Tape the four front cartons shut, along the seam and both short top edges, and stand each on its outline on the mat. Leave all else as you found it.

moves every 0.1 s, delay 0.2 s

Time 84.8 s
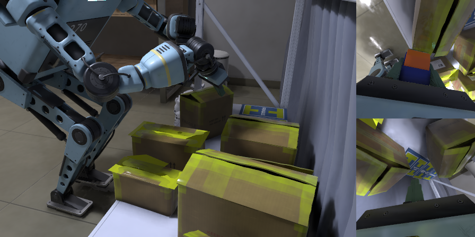C523 R539586505543579544442486581000e447560451 L501587556491597479558488420058e484547640

B494523512
B495517509
B497511506
hold
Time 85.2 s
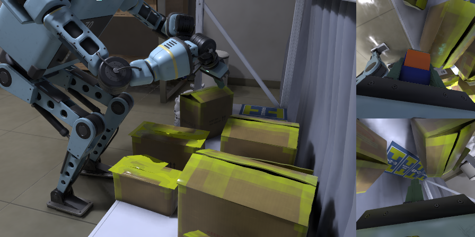C523 R541586525541579546439487578000e452560467 L501588574492597478562488422058e480547657

hold
hold
hold
hold
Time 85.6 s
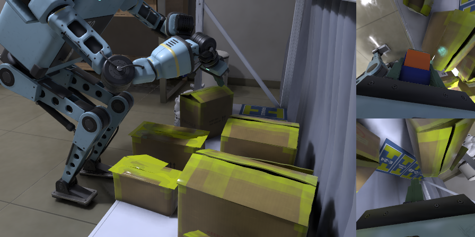C523 R542586529540579546438486577000e453560471 L501587578492597478563488423058e479547661

R494524504 L504523493
R489546508 L508546486
R489552508 L507550487
R493541505 L505541492
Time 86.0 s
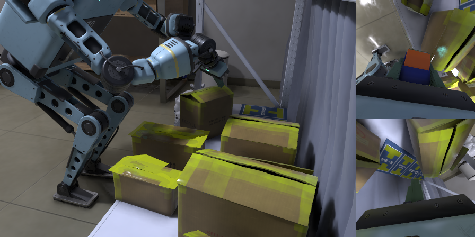C523 R541590530540579546438486577000e452561471 L502591577492597478563488423058e479549660

R494530504 L504530494
R496519505 L504519494
R494509507 L505509493
R493502508 L506502492
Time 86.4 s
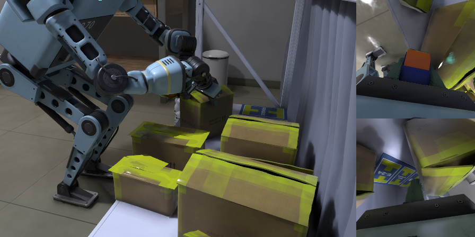C523 R537609533540579547438486577000e446567474 L505610572492597478563488423058e477556654

R495500506 L505499494
L504499495499500499500
L503499496
hold
